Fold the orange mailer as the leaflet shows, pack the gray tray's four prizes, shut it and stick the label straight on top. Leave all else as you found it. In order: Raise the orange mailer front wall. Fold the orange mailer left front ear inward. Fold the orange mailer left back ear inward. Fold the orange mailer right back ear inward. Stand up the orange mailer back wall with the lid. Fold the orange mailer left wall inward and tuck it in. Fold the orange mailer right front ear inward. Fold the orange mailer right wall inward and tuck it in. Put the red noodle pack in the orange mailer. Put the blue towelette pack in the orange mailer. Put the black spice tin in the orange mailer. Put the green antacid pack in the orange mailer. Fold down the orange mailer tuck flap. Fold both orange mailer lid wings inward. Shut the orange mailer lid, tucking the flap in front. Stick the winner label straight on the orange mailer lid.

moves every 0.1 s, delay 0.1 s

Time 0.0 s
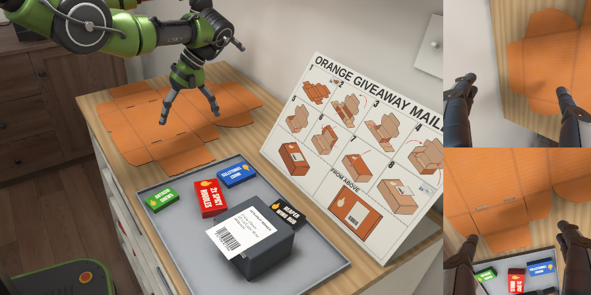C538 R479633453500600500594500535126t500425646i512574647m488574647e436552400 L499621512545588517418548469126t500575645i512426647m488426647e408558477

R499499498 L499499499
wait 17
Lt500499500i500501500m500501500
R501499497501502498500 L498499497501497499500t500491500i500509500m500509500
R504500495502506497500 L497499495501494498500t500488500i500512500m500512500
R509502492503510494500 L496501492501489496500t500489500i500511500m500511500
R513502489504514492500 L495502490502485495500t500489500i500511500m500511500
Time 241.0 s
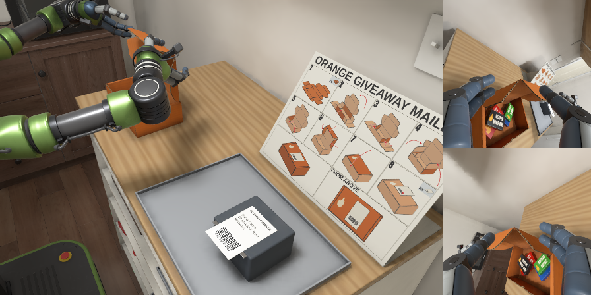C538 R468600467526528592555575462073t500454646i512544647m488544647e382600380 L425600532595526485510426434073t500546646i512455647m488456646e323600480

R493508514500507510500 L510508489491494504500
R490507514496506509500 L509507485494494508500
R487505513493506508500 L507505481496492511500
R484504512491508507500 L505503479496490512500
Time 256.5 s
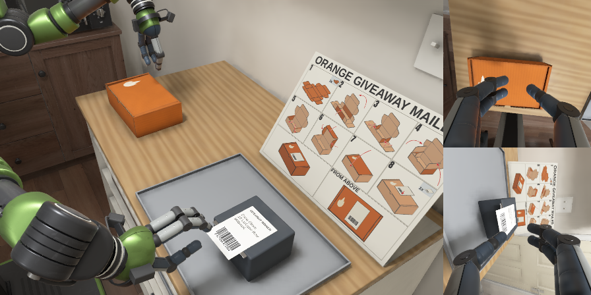C538 R489626346579527555522404515033t500474646i512525646m488524647e383600372 L451615496504600503555500416029t500524645i512478647m488478647e361590486

R509527509504501494500
R513519511
R514510511
R513504511
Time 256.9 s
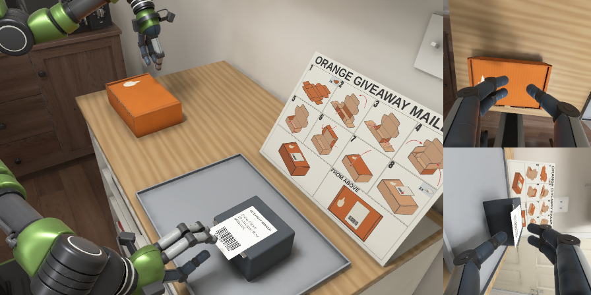C538 R493636348581517556515402510033t500474646i512525646m488524647e383600372 L451615496504600503555500416029t500524645i512478647m488478647e361590486

R510501508
R506500506
R503499503
hold
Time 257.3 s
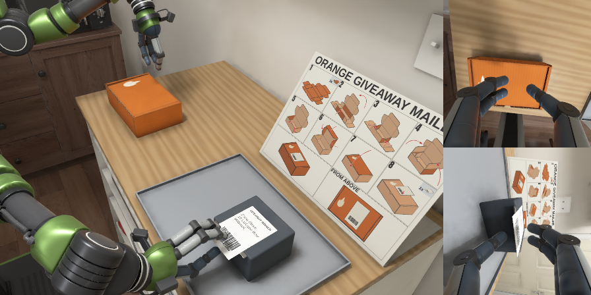C538 R497637351581518556515402510033t500474646i512525646m488524647e385600372 L451615496504600503555500416029t500524645i512478647m488478647e361590486

hold
Rt500505500i500496500m500495500
Ri500495500
Rt500506500m500494500
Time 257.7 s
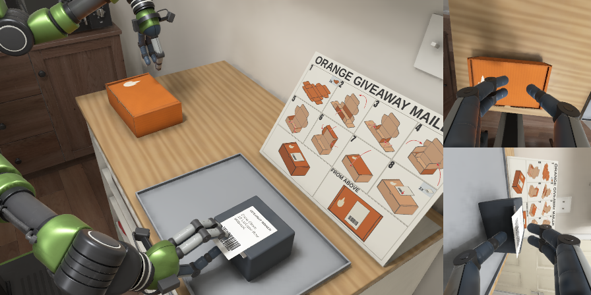C538 R497637352581518556515402510032t500475646i512524646m488524647e385600372 L451615496504600503555500416029t500524645i512478647m488478647e361590486

Rt500506500i500495500m500494500
Rt500506500i500495500m500494500
Rt500506500m500494500
Rt500506500i500495500m500494500
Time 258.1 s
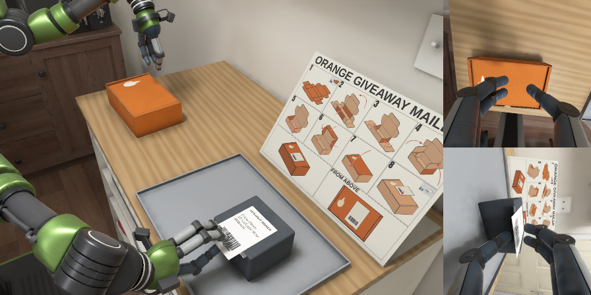C538 R498637352581518556515402510018t500483646i512518646m488517647e385600372 L451615496504600503555500416029t500524645i512478647m488478647e361590486

Rt500506500i500495500m500494500
Rt500506500i500495500m500494500
Rt500506500i500495500m500494500
Rt500505500i500495500m500494500
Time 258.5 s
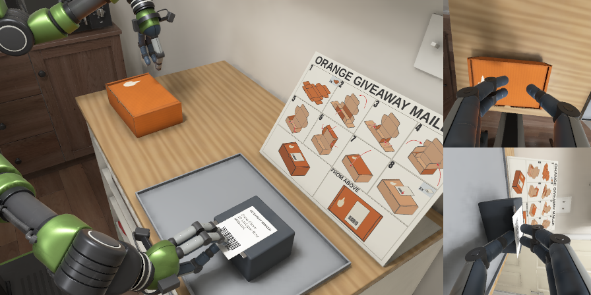C538 R498637352581518556515402510005t500490646i512513647m488510647e385600372 L451615496504600503555500416029t500524645i512478647m488478647e361590486

Ri500495500
Rt500501499i500495500m500499499
Rt500502499i500498500m500497499
Rt500508496i500497498m500492497
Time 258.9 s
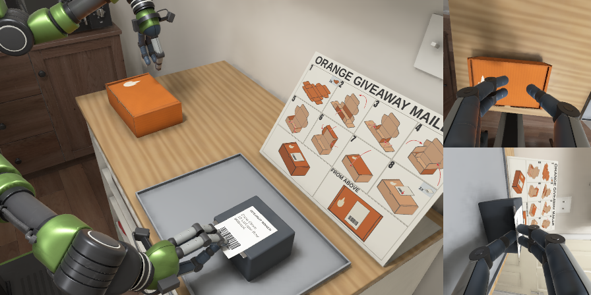C538 R497637351581518556515402510000t500492646i512508647m488507648e385600372 L451615496504600503555500416029t500524645i512478647m488478647e361590486

Rt500514493i500493496m500488495
Rt500518491i500489495m500485493
hold
Rm500485493
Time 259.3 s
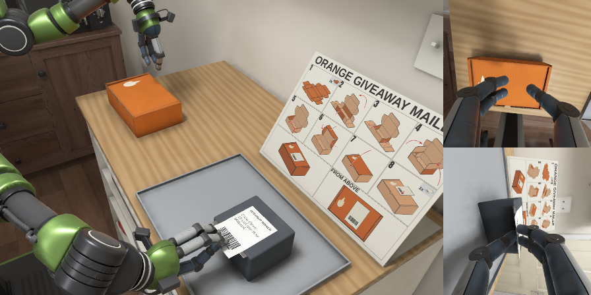C538 R498637352581518556515402510000t500494645i512507646m488507648e385600372 L451615496504600503555500416029t500524645i512478647m488478647e361590486

hold
Rt500515492i500489495m500484493
hold
hold
R498497500
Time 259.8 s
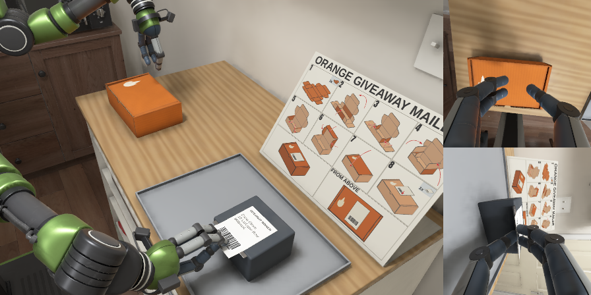C538 R498637352581517556514402510000t500494645i512507646m488507647e385600372 L451615496504600503555500416029t500524645i512478647m488478647e361590485

R498495500
R499492500
R499489501
R500485501
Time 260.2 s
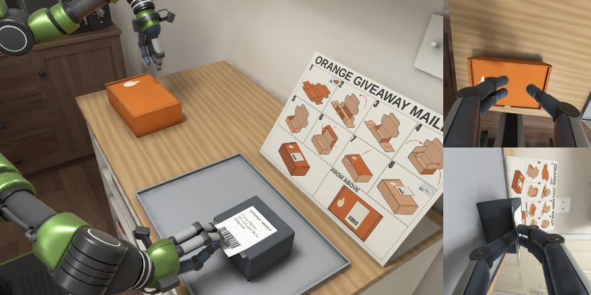C538 R498636352581518556515402510000t500494645i512507646m488506647e385600372 L451615496504600503555500416029t500524645i512478647m488478647e361590485

R501482502
R502479503
R503476503
R502472503t500510495i500492496m500490495
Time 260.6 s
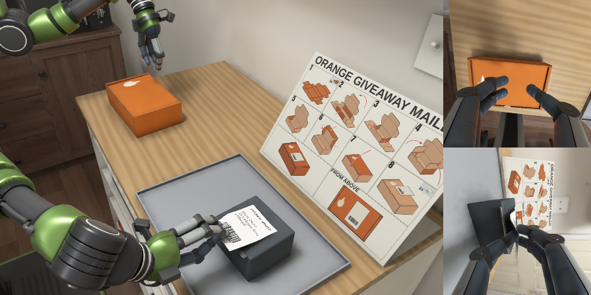C538 R498631352581518556515402510000t500495645i512507646m488505647e385600372 L451615496504600503555500416029t500524645i512478647m488478647e361590485

R499469504
R493469510
R487473519
R481481533
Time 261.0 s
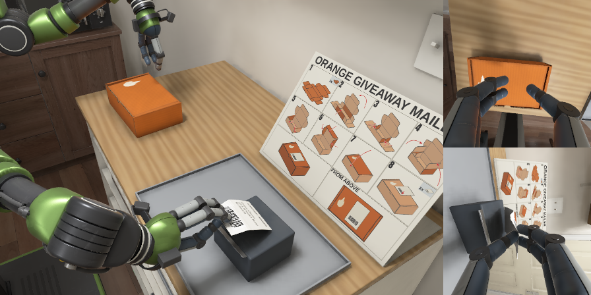C538 R498620354581518556515402510000t500494645i512508646m488505647e383600374 L451615496504600503555500416029t500524645i512478647m488478647e361590486

R476490546
R472496555
R470499559
R470500560
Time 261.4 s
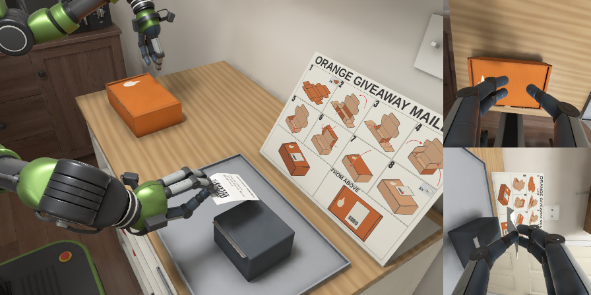C538 R490616370581518556515402510000t500494645i512508646m488505647e370600381 L451615496504600503555500416029t500524645i512478647m488478647e361590486

R470500560
R470500560t500511495i500491496m500489495
R470501560t500512494i500489495m500488494
R474500550t500514493i500488494m500487493
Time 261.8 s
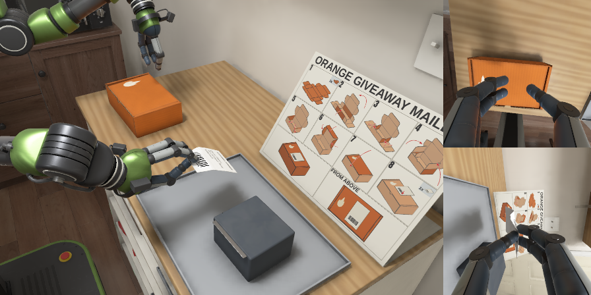C538 R481617391581518556515402510000t500494645i512508646m488505647e353597384 L451615496504600503555500416029t500524645i512478647m488478647e361590485

R483500531m500486493
hold
Rt500510496i500491496m500490496
hold
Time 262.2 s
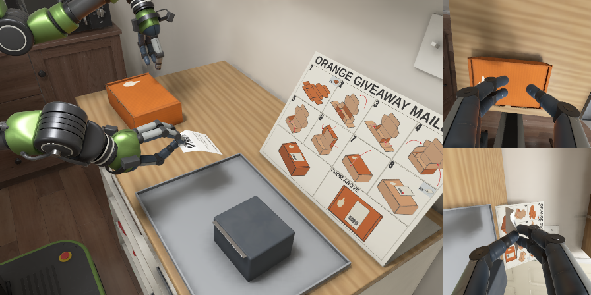C538 R475617402581518556515402510000t500495645i512507646m488505647e347596381 L451615496504600503555500416029t500524645i512478647m488478647e361590486

hold
Rm500490495
hold
hold
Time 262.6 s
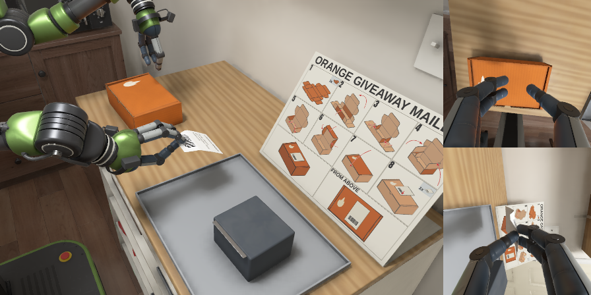C538 R476617402581518556515402510000t500494645i512507646m488505647e347596381 L451615496504600503555500416029t500524645i512478647m488478647e361590486

hold
R499500499
R499500499500501500500
hold
hold
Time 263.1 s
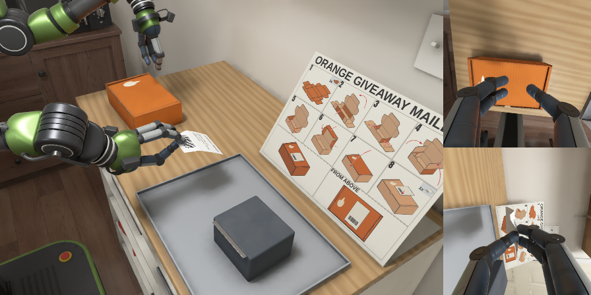C538 R476617402581518556515402510000t500494645i512507646m488505647e347596381 L451615496504600503555500416029t500524645i512478647m488478647e361590485

R499499500
hold
R501499504
R504500510
R508500521
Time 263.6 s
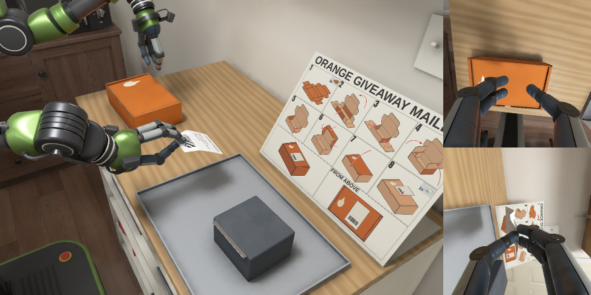C538 R476617402581518555515402510000t500494645i512507646m488505647e347596381 L451615496504600503555500416029t500524645i512478647m488478647e361590486

R513501534
R515501545
R513501552
R505501556t500512495i500490496m500489495
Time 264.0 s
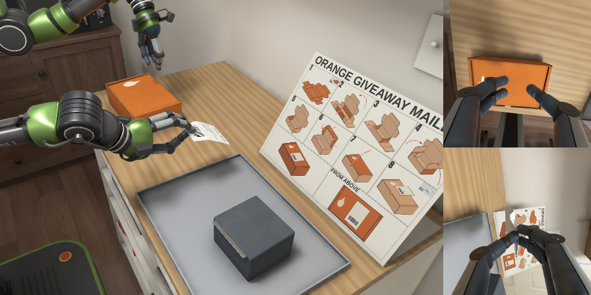C538 R481618414582518555515402510000t500494645i512507646m488505647e351597376 L451615496504600503555500416029t500524645i512478647m488478647e361590486

R495501558t500513494i500489495m500487494
R485500558500500499500t500515493i500487494m500486493
R477500557t500514493
R471500556
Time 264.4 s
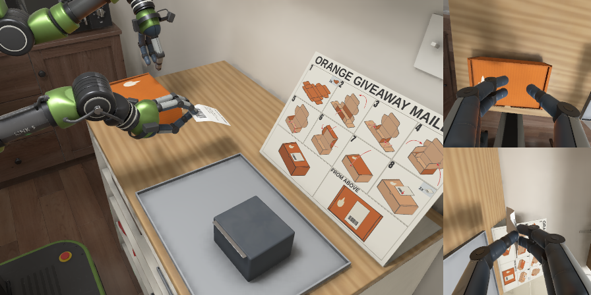C538 R478618437582517555514402510000t500495645i512508646m488505647e358598369 L451615496504600503555500416029t500524645i512478647m488478647e361590485

R468500554501500500500t500512494i500488494m500487494
R464500551t500511495i500489495m500489495
R460500548t500513494i500488494m500487494
R456500546500500500500t500509495i500490495m500490495
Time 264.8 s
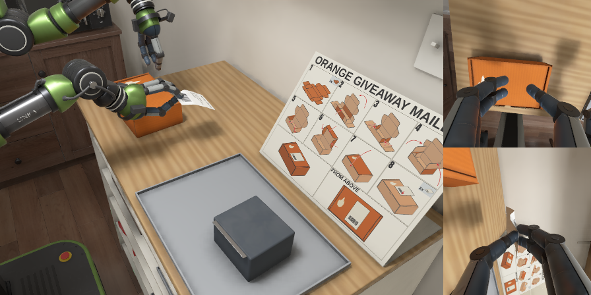C538 R469619453582517554514401509000t500495645i512508646m488505647e362599366 L451615496504600503555500416029t500524645i512478647m488478647e361590485

R454500545
R453501544t500510495m500489495
R454501544t500510496i500491496m500490496
R456500543t500512495i500490496m500489495
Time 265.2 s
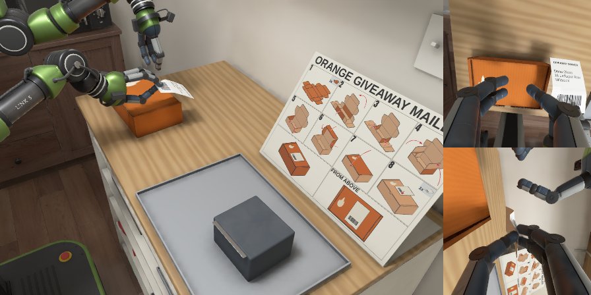C538 R453619469583517554514401509000t500494645i512507646m488505647e368599365 L451615496504600503555500416029t500524645i512478647m488478647e361590485

R458500541t500511495m500490495
R465500534t500512494i500489495m500488494
R474500525t500514494i500488494m500487494
R483500515t500512495i500489495m500489495
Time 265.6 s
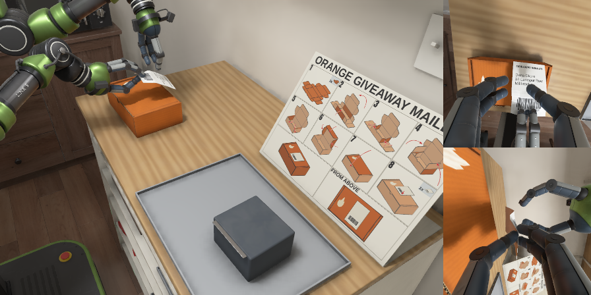C538 R440619483583517554514401509000t500494645i512508646m488505647e374600371 L451615496504600503555500416029t500524645i512478647m488478647e361590485

R490499509t500510496i500491496m500490496
Rm500490495
hold
R499499500
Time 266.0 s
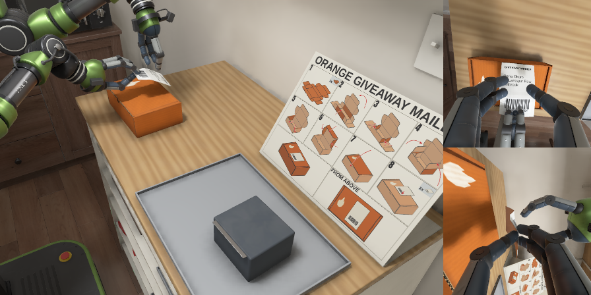C538 R437619486582517554514401509000t500494646i512508646m488505647e375600374 L451615496504600503555500416029t500524645i512478647m488478647e361590485

hold
hold
R498502499500500501500 L499503499
R497505498499500502500 L498508499
R495510497498500503500 L498514499
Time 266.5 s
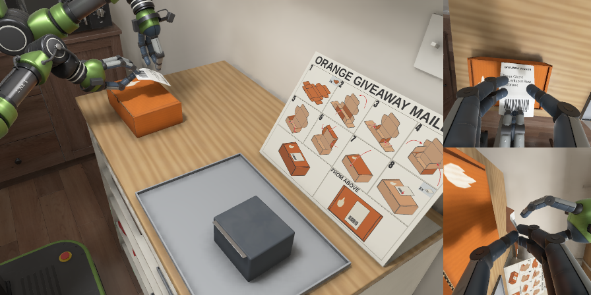C538 R436620486582518554515402509000t500494646i512508646m488505647e375600374 L451616496504600503555500416029t500524645i512478647m488478647e361590485

R494513496497500504500 L498518499
R493515495496500505500 L498521499
R493515495496500506500 L498522499
R493515496496500506500 L498522499500501500500
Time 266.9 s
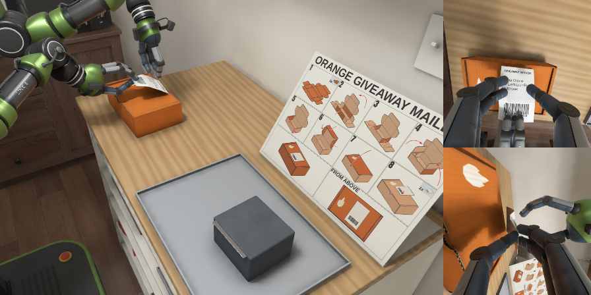C538 R435624485581524553520403513000t500494646i512508646m488505647e375600373 L450622496504600503555500416029t500524645i512478647m488478647e359591485

R494514497496500506500 L499521499
R496512497497500505500 L499520499
R497510498497500504500 L499519499
R498507498 L499517499
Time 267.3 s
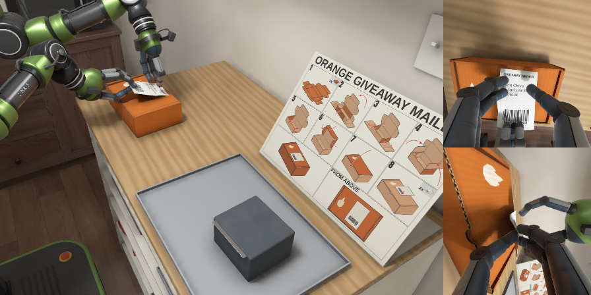C538 R433629484579531552526405517000t500494646i512508646m488505647e375600374 L450630496504600503554500416029t500524645i512478647m488478647e358591484

R498504499499500502500 L499515500
L499512500
L499509500
L500506499
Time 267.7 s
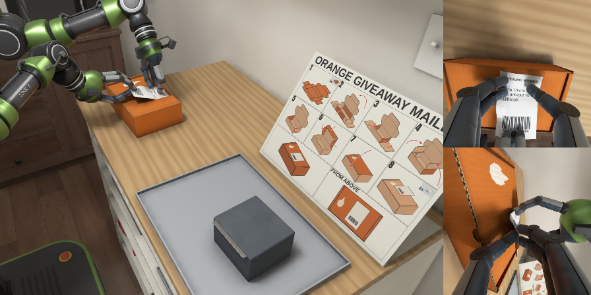C538 R433631484579534552529406518000t500494646i512508646m488505647e375600374 L450635496504600503554500416029t500524645i512478647m488478646e357592484

L499504499
L499504499
Rt500511495i500489495m500488495 Li500499500
Rt500513494i500488494m500487494 Lm500499501
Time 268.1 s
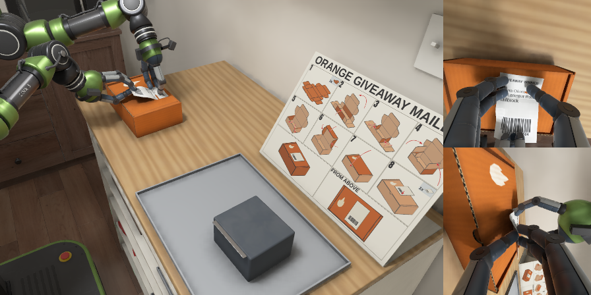C538 R432631484579534552529406518000t500494646i512507646m488506647e375600374 L450636496504600503554500416029t500524645i512478646m488478646e357592484

Rt500514492i500487493m500486493
Lm500498501
Rt500511495i500490496m500489495
Rt500504499i500497499m500497499
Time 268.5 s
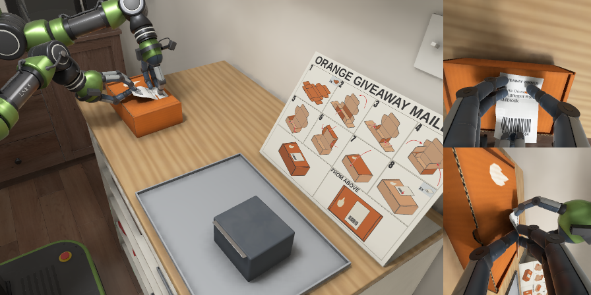C538 R433631484579534552529406518000t500494645i512507646m488505647e375600374 L450636496504600503554500416029t500524645i512478646m488478646e357592484

Rt500499500i500501500m500501500
Rt500498500i500502500m500502500 Li500498501m500498502
Rt500497500i500504500m500503500
Rt500496500i500505500m500505500
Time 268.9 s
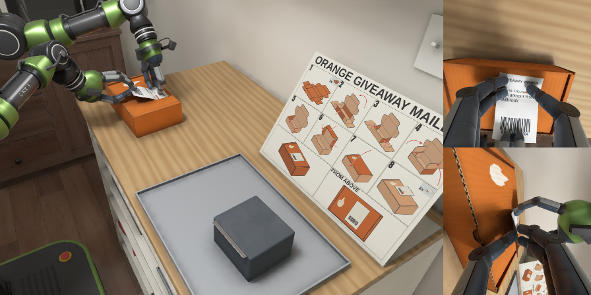C538 R432631484579534552529406518000t500492646i512508646m488507647e375600374 L450636496504600503554500416029t500524645i512477646m488478646e357592484

Rt500486499i500512500m500512499
Rt500485499i500509500
Rt500486499i500506500 Lm500497501
Li500499500
